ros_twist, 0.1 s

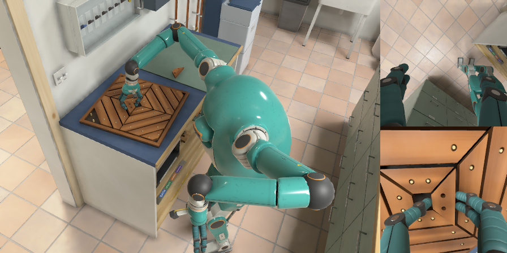R 422 -416 40, 10 1 -100, 97 21 10, 44, tips 0 -31 145, 12 30 146, -12 30 146. L 301 415 224, 0 -1 -100, 0 -100 1, 126, tips 0 75 145, 12 -74 147, -12 -74 147. Base. Camera 493 887 1209, -21 -67 -71, -97 24 6

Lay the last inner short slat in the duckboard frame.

right_twist: {linear: {x: 0.000, y: 0.000, z: 0.000}, angular: {x: 0.00, y: 0.00, z: 0.00}}
right_gripper: {position: 0.049}
right_thumb: {thumb_x: 0.000, thumb_y: 0.000, thumb_z: 0.000}
right_index: {index_x: 0.000, index_y: 0.014, index_z: 0.009}
right_middle: {middle_x: 0.000, middle_y: 0.023, middle_z: 0.006}
left_twist: {linear: {x: 0.000, y: 0.000, z: 0.000}, angular: {x: 0.00, y: 0.00, z: 0.00}}
left_gripper: {position: 0.126}
left_thumb: {thumb_x: 0.000, thumb_y: 0.000, thumb_z: 0.000}
left_index: {index_x: 0.000, index_y: 0.000, index_z: 0.000}
left_middle: {middle_x: 0.000, middle_y: 0.000, middle_z: 0.000}
cmd_vel: {linear: {x: 0.000, y: 0.000}, angular: {z: 0.00}}
